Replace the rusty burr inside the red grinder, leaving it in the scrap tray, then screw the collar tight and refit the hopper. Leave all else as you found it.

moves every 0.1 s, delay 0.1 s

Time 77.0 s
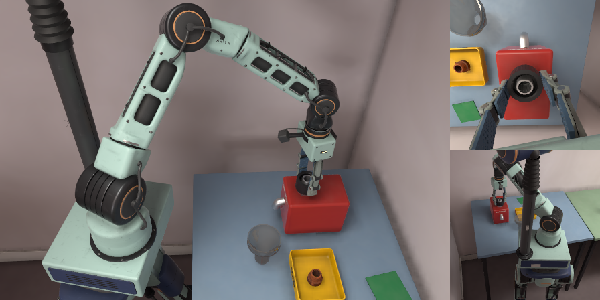C544 R557721444501600499473501596058e480607444

R500500500500500500500
hold
R500501499500498500500
R500501500501479501500
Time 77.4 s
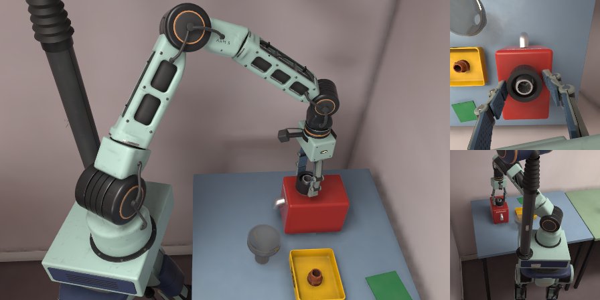C544 R557721444501600500472501596068e480607444

R499502501501459501500
R500501501500449500500
R500500501500447499500
R500500500500447499500
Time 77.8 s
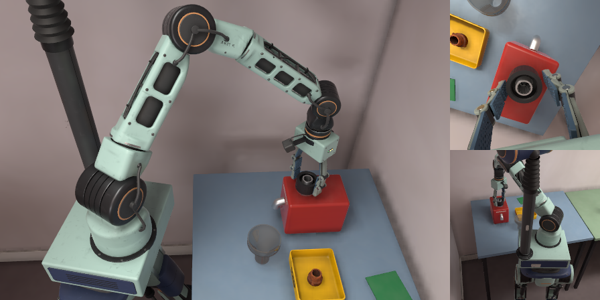C544 R557722444500600500429500570068e483605439

R500500499500447500500
R500500500500447500500
R500499500501447500500
R500499500500447500500
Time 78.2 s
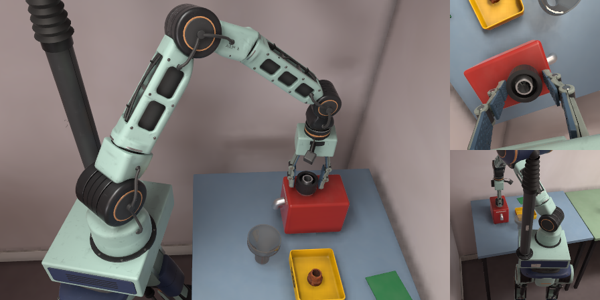C544 R557722444500600500400500498068e485602432

R500500500500447499500
R500500500500447500500
R500500499500447500500
R500499500500448500500
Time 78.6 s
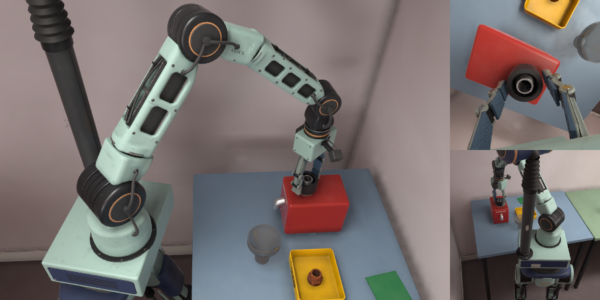C544 R556722444500600500433500426068e488600425

R500500500500447500500
R500500500500447500500e505499489
R500500500500448500500
R500500500500448500500
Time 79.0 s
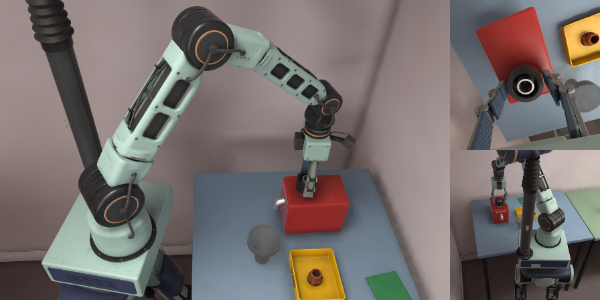C544 R557722444500600500506500400068e491599419

R500500499500447500500
R500500500500447500500
R500500500500448500500
R500500500500448500500
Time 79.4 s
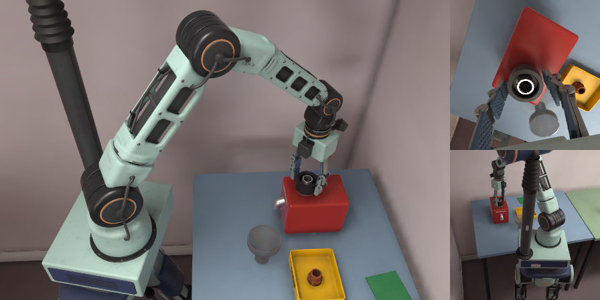C544 R556722444500600500576500435068e493598413

R500500500500448500500
R500500500500447500500
R500500499500447500500
R500500499500447500500
